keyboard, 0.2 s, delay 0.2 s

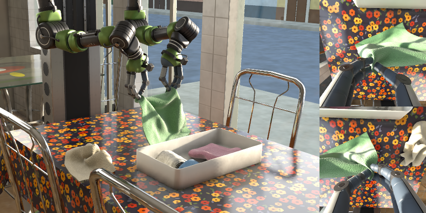R -76 411 1670, 0 100 1, -70 0 -71, 0, tips 0 -11 144, 12 3 146, -12 4 147. L 51 409 1796, 1 100 0, -82 1 -57, 0, tips 0 10 144, 12 -6 147, -12 -5 147. Base. Camera 1391, 0 26 97, 100 -2 0

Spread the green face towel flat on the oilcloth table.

R> a4 r18 s23 e3 L> d1 r19 s28 k1
